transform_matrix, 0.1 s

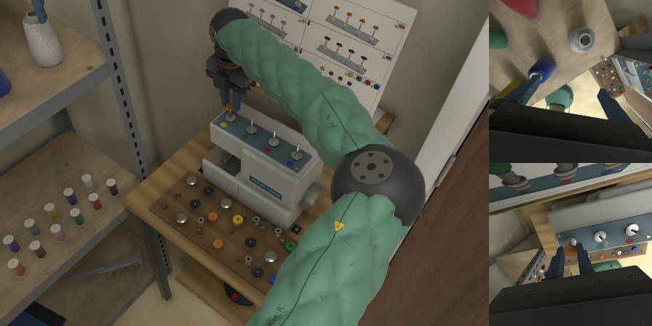R 963 -410 969, 0 0 -100, -66 -75 0, 23. L 902 -10 1259, 0 0 -100, 0 -100 0, 110. Camera 178 -373 1715, 63 -6 -78, -7 -100 2
right matrix: 0.751 -0.661 0.003 0.963 -0.661 -0.751 0.002 -0.410 0.001 -0.003 -1.000 0.969; gripper: 0.023
left matrix: 1.000 0.000 -0.001 0.902 0.000 -1.000 0.002 -0.010 -0.001 -0.002 -1.000 1.259; gripper: 0.110

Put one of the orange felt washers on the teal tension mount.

right matrix: 0.750 -0.661 0.006 0.963 -0.661 -0.750 -0.001 -0.411 0.005 -0.003 -1.000 0.964; gripper: 0.017
left matrix: 1.000 0.000 0.001 0.902 0.000 -1.000 0.001 -0.009 0.001 -0.001 -1.000 1.260
